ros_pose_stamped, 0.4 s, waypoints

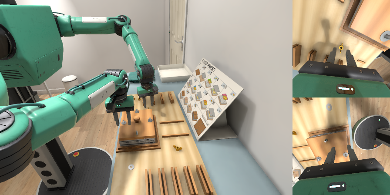R 470 -206 931, 0 0 -100, -100 0 0, 40. L 589 26 858, 0 1 -100, -97 -25 0, 32. Base. Camera 576 -731 1360, 0 86 -51, 100 -5 -7
right_pose: {position: {x: 0.4695, y: -0.2058, z: 0.9307}, orientation: {x: -0.708, y: 0.707, z: 0.000, w: 0.000}}
right_gripper: {position: 0.0400}
left_pose: {position: {x: 0.5888, y: 0.0257, z: 0.8581}, orientation: {x: -0.791, y: 0.612, z: 0.001, w: 0.002}}
left_gripper: {position: 0.0324}
base: {forward: 0.0000, left: 0.0000, turn_left: 0.000}

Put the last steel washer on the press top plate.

right_pose: {position: {x: 0.4872, y: -0.3029, z: 0.9074}, orientation: {x: -0.707, y: 0.707, z: 0.001, w: -0.001}}
left_pose: {position: {x: 0.5887, y: 0.0254, z: 0.8582}, orientation: {x: -0.791, y: 0.611, z: 0.002, w: 0.004}}
